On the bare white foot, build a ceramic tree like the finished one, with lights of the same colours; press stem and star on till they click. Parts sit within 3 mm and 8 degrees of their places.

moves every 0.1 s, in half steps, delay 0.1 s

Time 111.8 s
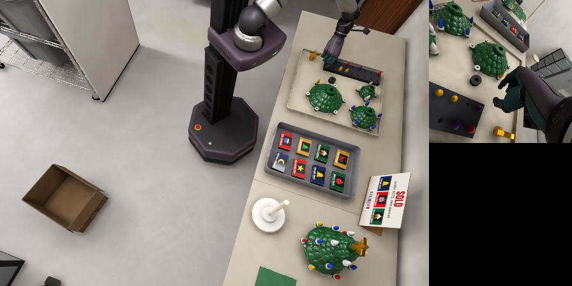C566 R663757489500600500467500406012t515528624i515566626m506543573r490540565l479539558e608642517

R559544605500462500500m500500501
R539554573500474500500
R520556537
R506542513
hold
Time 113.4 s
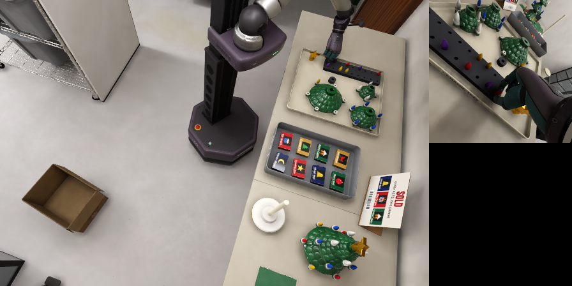C566 R672769503500600500484500401003t515533625i516559627m506543574r490540566l479540559e612654523

R497460495t501510496i502488495m500500497r500500497l500500498
R483438475t501514495i502484494
R460430445t501515495i502486495m500500497r500500497l500500497
R439440413m500500497r500500497
R425454392t502514496m500500497r500500497l501501498
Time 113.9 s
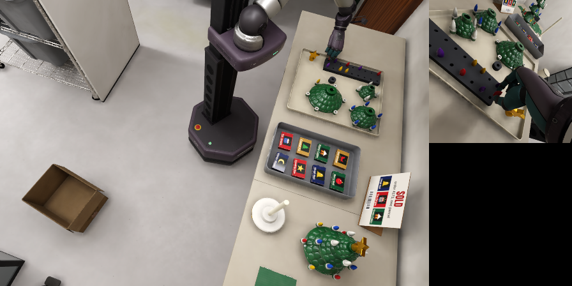C566 R668760498500600500484500401002t514533624i516557625m506544571r490540563l479540556e607643520

R418470382t503514496m500500497r500500497l501501498
R416482378e478442460
R415490377m500500497r500501497l500500498
R415494377
R415498377m500500497r500501498l500500498
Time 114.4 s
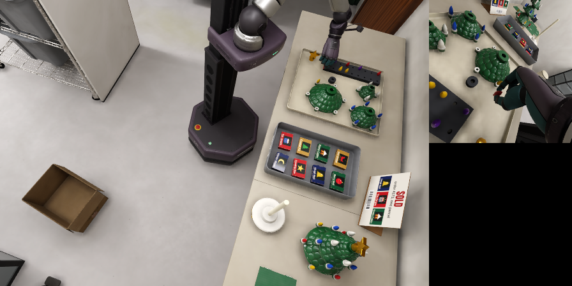C566 R652755473500600500484500401002t515533624i516557625m506544567r490541558l479541553e602631512

R414500375
R419510383m500501498r499501498l500501499
R426522398
R444530424
R467530455
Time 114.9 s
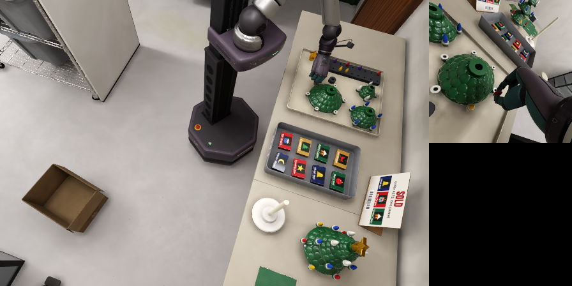C566 R636757450500600500484500401003t515533624i516557625m507545564r490542556l478541551e604630507

R485522481
hold
hold
hold
R497500499
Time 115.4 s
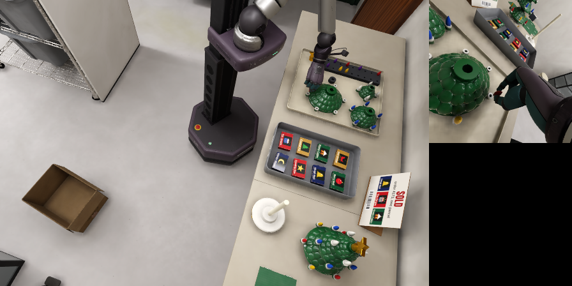C566 R634760446500600500484500401003t515533624i516557625m507545564r490542556l478541551e607632507

hold
R499502498
R500512500
R502524499
R500534500
R499538498
R497528499
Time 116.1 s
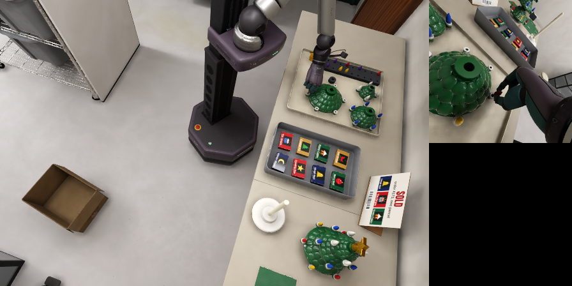C566 R634764446500600500484500401003t515533624i516557625m507545564r490542556l478541551e609635508

R497516499
hold
hold
hold
Rt503511497i502490497m500500499r500501500
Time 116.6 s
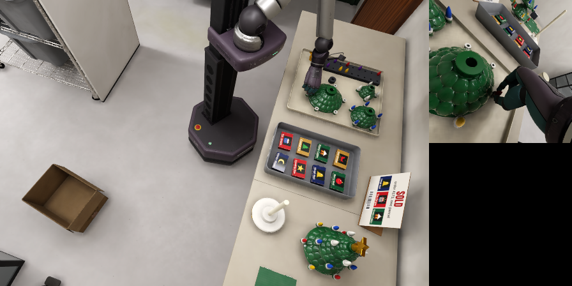C566 R634768446500600500484500401003t515533624i516557625m507545564r490542556l478541551e611639509

R498500501t501504499i501496499
Rt500499500i500501500m500500501r500499500
Rt499497500i499503500m500500501r500499500
R499500498t500495500i499505500
R499496498t500494500i499508499m500500502r500500503l500499501
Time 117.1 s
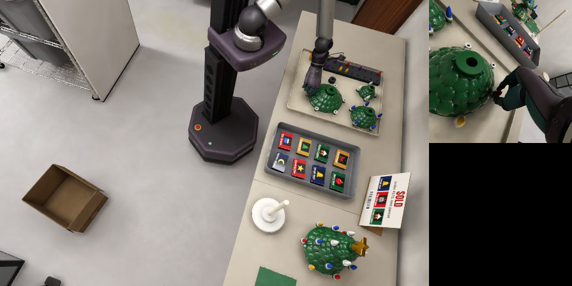C566 R634768446500600500484500401007t514531624i516560626m507545564r490542556l478541551e611639509

R500474500t500497500i499506499m500497505r500499504l501498506
R507448507m500499504r500499507
R537434526l500499502e463444481
R567434546m500500502r500500504l500500502
R598450564m500500502
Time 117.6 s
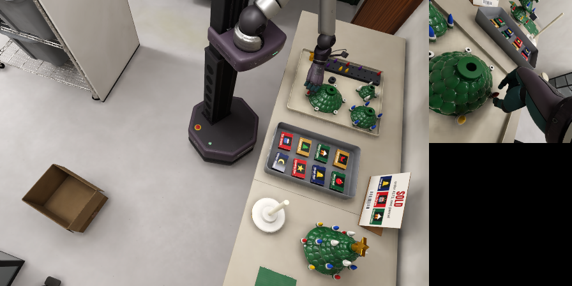C566 R637760448500600500484500401013t514527624i515567625m507544568r490540563l478539556e606632507

R612466574m500500502r500500502
R620480581m500500502l500500502
R622488582m500500502
R622494582m499500502
R622500582m499500502
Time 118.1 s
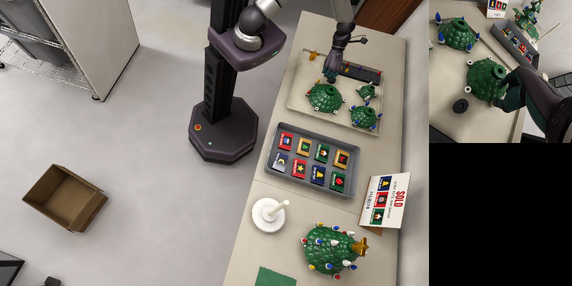C566 R661754463499600500484499401013t514527624i515567625m507543571r490540566l478539559e609636508

R622506582m500500502l501500500
R620514581
R611532575m500501502
R596552563
R563564544
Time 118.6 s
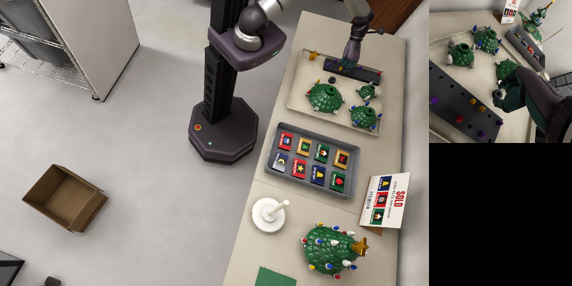C566 R686758480499600500484499401013t514527624i515567625m506543574r490540566l479539559e620653510

R534564523
R511544509
R501524502
R498508501
hold
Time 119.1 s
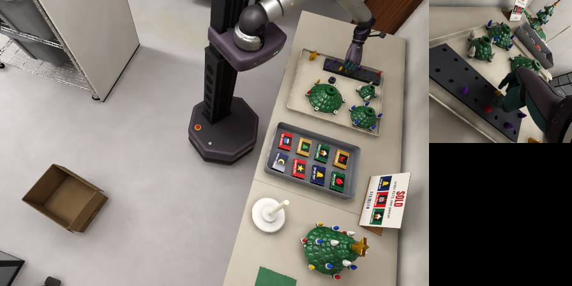C566 R692767484499600500484500401013t514527624i515567625m506544574r490540566l479539559e623662510

hold
hold
R497502499t500505500i500497500
R497506499
R497506499i500497500
R497504499t500504500i500496500
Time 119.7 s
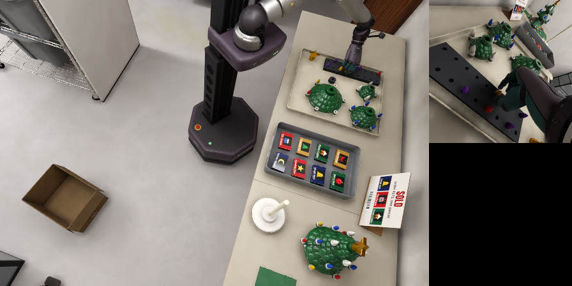C566 R692768484500600500484500401008t515531624i515565625m506544574r490540566l479539559e624663510

Rt500504500
R497494499t500504500i500496500
R497472495t500504500i500496500
R494450484t500502499i500498499
R484438448t501508497i501493497m500500498r500500498l500500499
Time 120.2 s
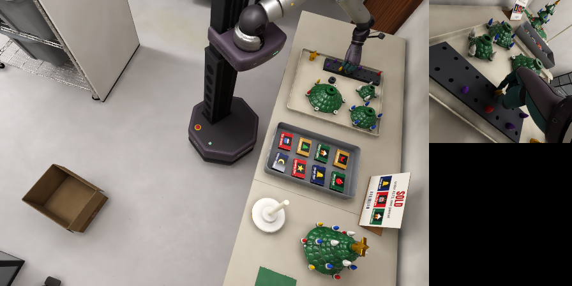C566 R692767483500600500484500401003t515535625i515561626m506544575r490540566l479539559e623660510

R473442410t502513495i502488496m500500497r500500497l500500497
R465454379t502514495i502488496m500500497
R462464364t502512496m500500497r500500497l501500497
R460474358i502488496m500500497r500500497
R460482358m500500497l501501498e502462438
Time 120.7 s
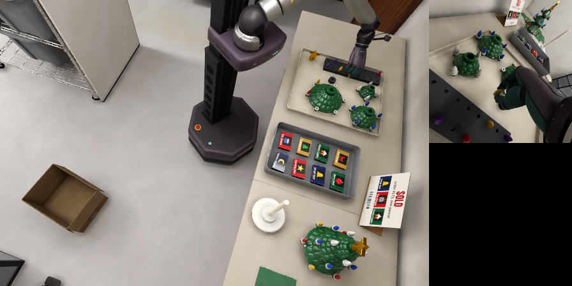C566 R687757463500600500484500401001t515536624i516560625m506544571r490540562l479539556e621648502

R462496364m500500497r500500497l500500498
R464508378
R473522412t501512496m500500497r500501497l500500498
R483528449499500498500
R491524480m500500497l500501498
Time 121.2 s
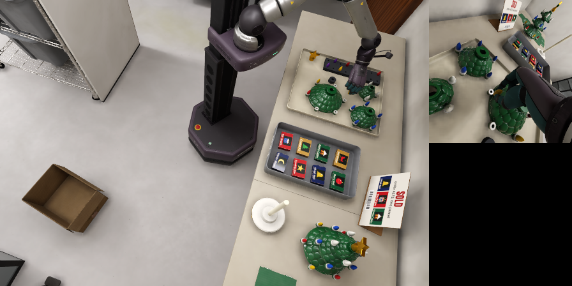C566 R681757440500600500484500401001t515536624i516560625m506544567r490540559l479540553e622645493

Rm500500497r500501499
hold
R497500499
Rt502512496m500501499r499501499l500501499
hold
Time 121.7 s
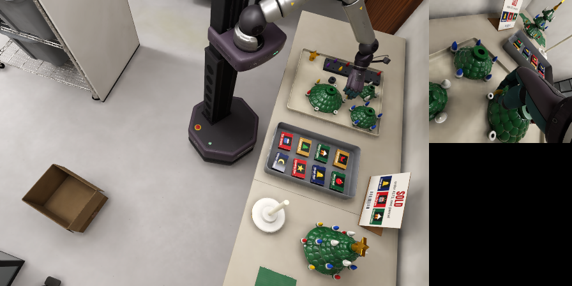C566 R680761437500600500484500401001t515536624i516560625m507545563r490542557l478541551e624647492

hold
hold
R497498502
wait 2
R498508504
R499520506
R499534506
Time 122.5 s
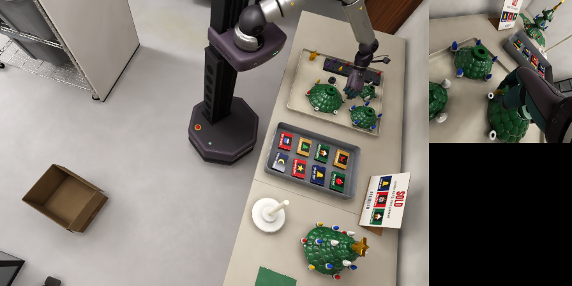C566 R680761438500600500484500401002t515536624i516560625m507545563r490542556l478542550e624648492

R498538504
R497528502
hold
hold
hold
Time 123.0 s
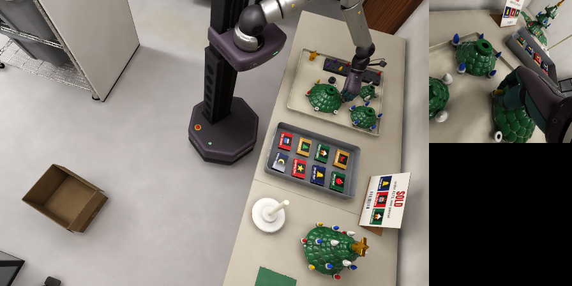C566 R680767438500600500484500401002t515536624i516560625m507545563r490542556l478542550e626652493

hold
R497500499t501506498i501494498
R497502499t499500500i500499500
Rt500498500i500502500
Rt500496500i500504500
hold
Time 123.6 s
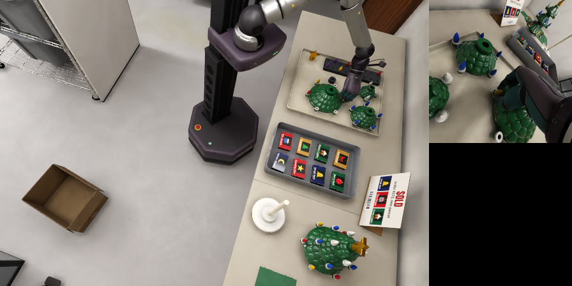C566 R680768438500600500484500401005t515534624i516562625m507545563r490542556l478542550e626652493

R498494501t500496500m500500501
R499472503t500496500m500499505r500498503l500499501
R507446507500496500500i499501500m500499506r500498506l501498505
R533432528500486500500m500497505l500499504
R565432550500474500500m500498504l501499506
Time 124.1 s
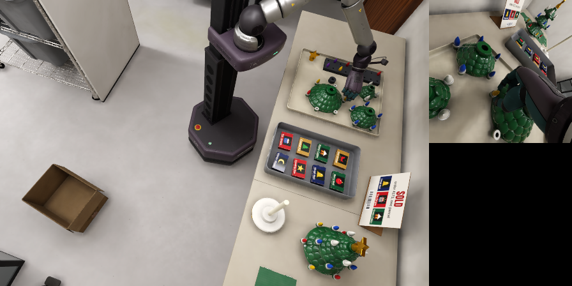C566 R682761439500600500487500401011t514529624i515565625m507543568r490540561l478540554e624648493

R592448573500462500500m500499504r500500502
R607466585500456500500r500500502l501499504
R613480590500452500500r500500502l500500502
R615488589500452500500m500501502r500500502
R616494591502450499500r500500502
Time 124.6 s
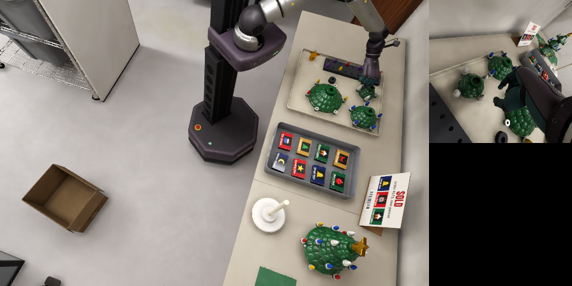C566 R703754456499600500516500401011t514529624i515566625m507542572r490540564l478539559e625651495

R616498591501450497500
R616504591501450497500m499501501
R612512588501450497500
R606530583501454497500
R595548573502462499500
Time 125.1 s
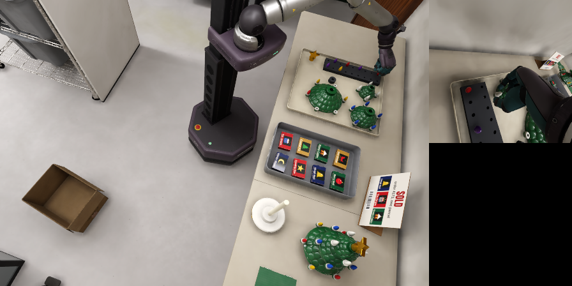C566 R727756474500600500549500413011t515529624i515566625m506544574r490540566l478539559e631666494

R565562550502474499500
R532566527
R509548511
R499528503
hold
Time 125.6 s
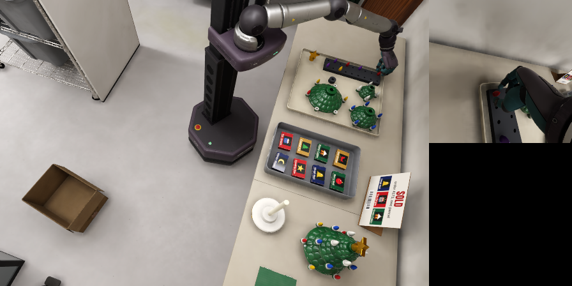C566 R736767480500600501559501419011t515529624i515566625m506544574r490540566l478539559e634685492

R496502501499500498500
hold
hold
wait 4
R494496499
hold
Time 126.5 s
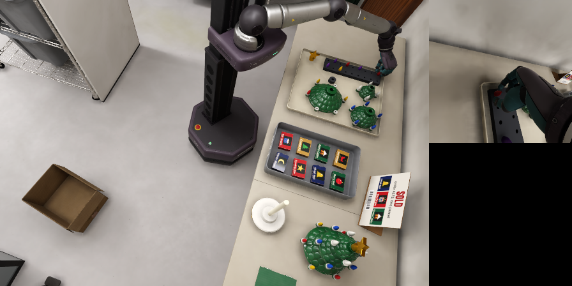C566 R736768481500600500559500419011t515529624i515566625m506544574r490540566l478539559e634685492

hold
hold
R496504498t500503500i500496500
R496506498
R496506498t500503500
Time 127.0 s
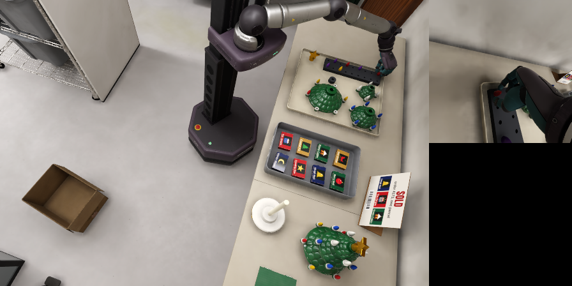C566 R736768480500600500559500419008t515531624i515563625m506544574r490540566l478539559e634685492

Rt500503500i500496500
Ri500496500
R494494499t500503500i500496500
R493472497t500501500i500499500
R488446493500504500500t501504499i501496499
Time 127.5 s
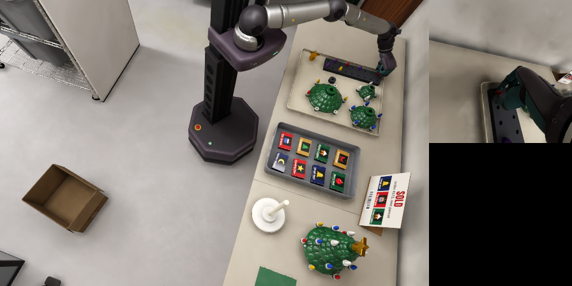C566 R736768480500600500559500419004t515533624i516560626m506544574r490540566l478539559e634684492

R463430474500514500500t501509497i501490496m500500497r500500497l501500498
R436430451500526500500t501513496i502486495
R417444433500538500500m500500497r500500497l501501497
R407458425500546500500m500500497r500500497
R405472424500550500500t502513496m500500497l501500498
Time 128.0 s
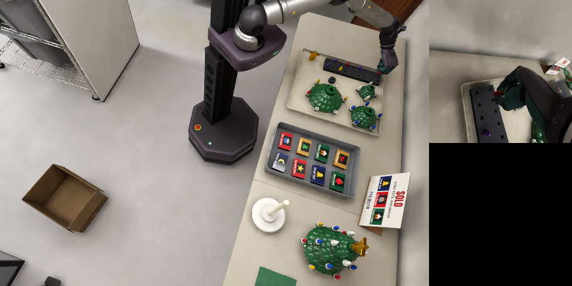C566 R724756471501600500543500410002t514534624i516557625m506544570r490540562l479540556e630664494

R404480422500552500500m500500497r500500497l500500498
R404486422501552502500e483452490
R403488423499552503500m500500497r500501497l500500498e486458486
R404490422498552501500
R404490422498552501500m500500497r500501498l500501498
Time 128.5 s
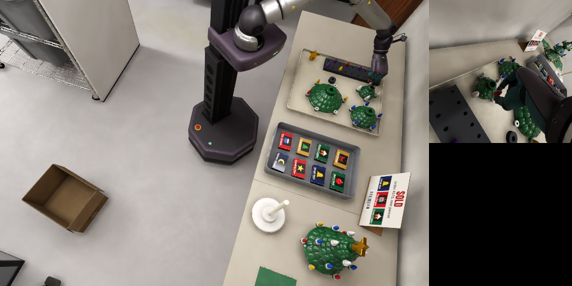C566 R706753455501600500508500400002t515534624i516557625m506544566r490541558l479540553e626653493

R404492422500552500500
R404492422501550502500m500500497r500501498l500501498
R404492422501550502500
R404492422499552503500
R404494422498552501500
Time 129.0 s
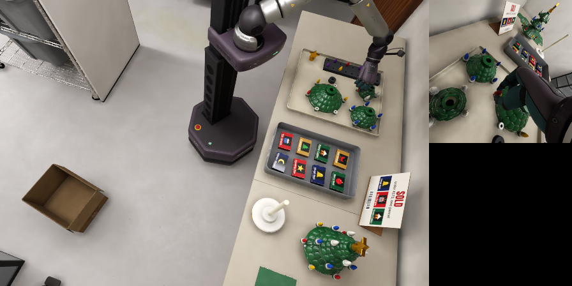C566 R687752438500600501472501404002t515534624i516557625m506544563r490542556l478541551e624647489

R403500423498552501500
R403508423500550500500
R405520424500548500500
R422536437500536500500
R444548456500524500500
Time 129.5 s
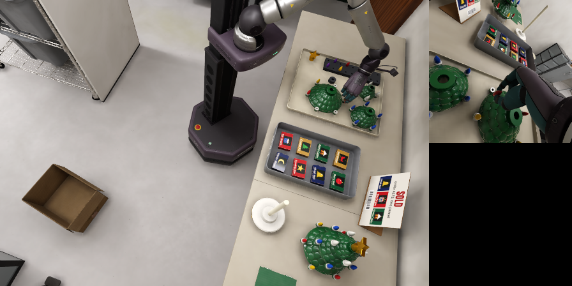C566 R668755423501600500441500419002t515534624i516557625m506544563r490542556l478541551e624645482

R467542476
R483528490
hold
hold
hold
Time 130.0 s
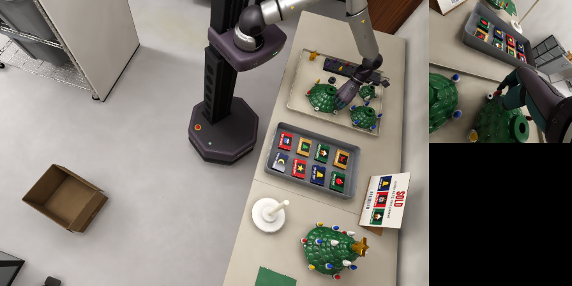C566 R664761420500600500437500422002t515534624i516557625m506544563r490542556l478541551e626648480

hold
hold
hold
R501500502
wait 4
R498508501
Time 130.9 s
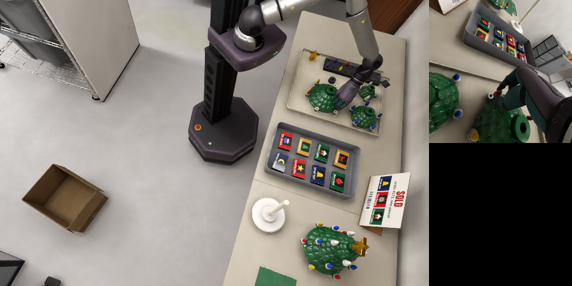C566 R665761420500600500437500422002t515534624i516557625m506544563r490542556l478541551e626649480

R500520500
R500532500
R500536500t503513496i502489496m500501500r500501500l500501500
R498528501
hold
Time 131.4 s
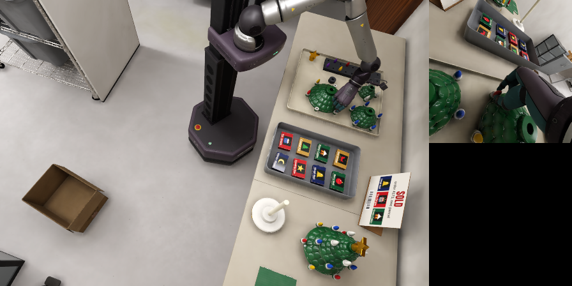C566 R665767420500600500437500422002t515534624i516558625m506545563r490543556l478542551e628653480

hold
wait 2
R497500499t501507498i501494498
Rt500499500i500499500
Rt500498500i500502500
Rt500496500i499504500
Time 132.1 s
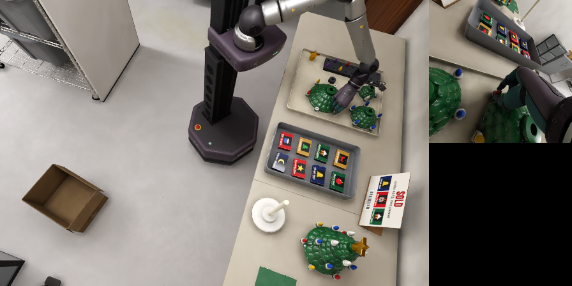C566 R665768420500600500437500422004t515533624i516559625m506545563r490543556l478542551e629653480

Rt500496500
R498494501t500498500i499504500m500500501r500500501l500500501
R498472504t500498500i500503500m500498504r500500503l501498503
R501448512500498500500m500497506r500499503l501497504
R513436542500486500500i500502500m500499504r500498506l500499504
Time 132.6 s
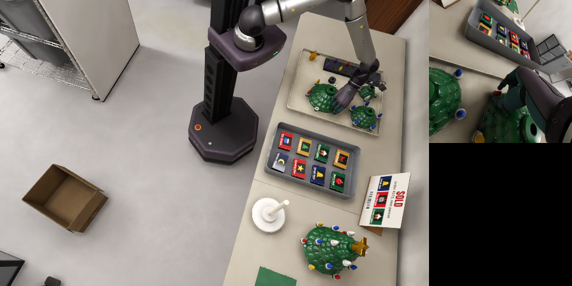C566 R665766420500600500437500422010t515529624i515564625m506544565r490542558l478541553e628651480

R529440575500472500500m500500503r500499504l500500502
R540456603500460500500m500500502r500500504l500500502
R545472614500454500500m500500502r500500502
R546486619500450500500m500500502r500500502l500500502
R546494619500450500500m500500502r500500502
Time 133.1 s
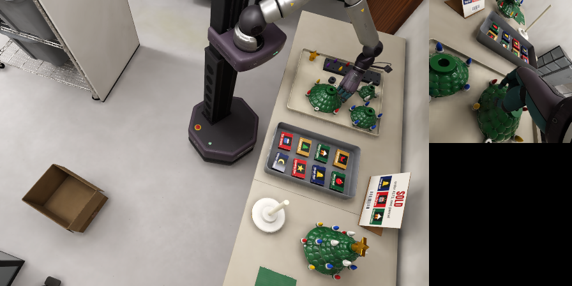C566 R672756437500600500456500410011t515528624i515566625m506543570r490541564l478540557e622644492

R546500619500450500500m500500502l500500502e481496554
R546502619500448500500m500500502r500499501l501500501
R547502620500448500500m500500502
R547504620500448500500l501499501
R547506620500450500500m500501502
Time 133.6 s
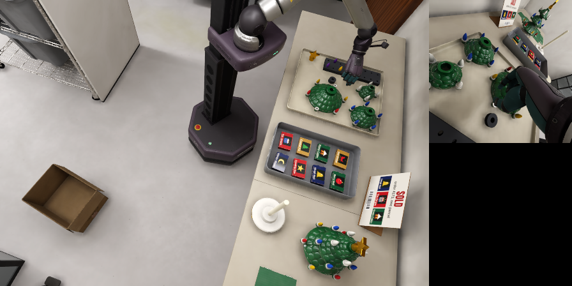C566 R682756461500600500491500400011t515528624i515566625m506543573r490540566l479540559e618644503

R546508619499448498500
R546510619501448497500
R546516619502450499500
R541532605502460499500
R534548586500472500500
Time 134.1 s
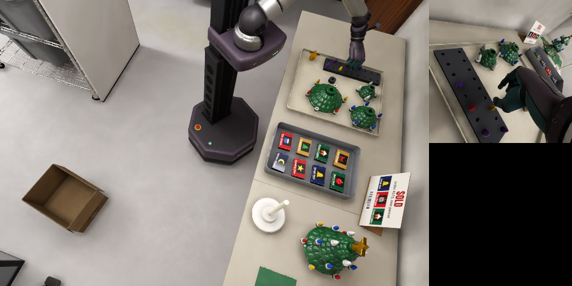C566 R692759485500600500527500404012t515528624i515566625m506543574r490540566l479539560e616648511

R520552554
R509544528
R501528509
hold
hold
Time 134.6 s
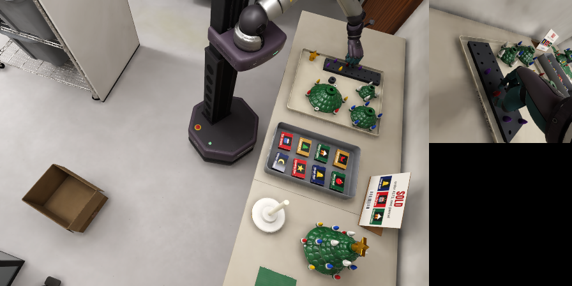C566 R696768494499600500536500407012t515528624i515566625m506543574r490540566l479539560e618655515

hold
hold
R499502498t500504500i500496500
R499504498
R499504498i500496500
Rt500503500i500495500
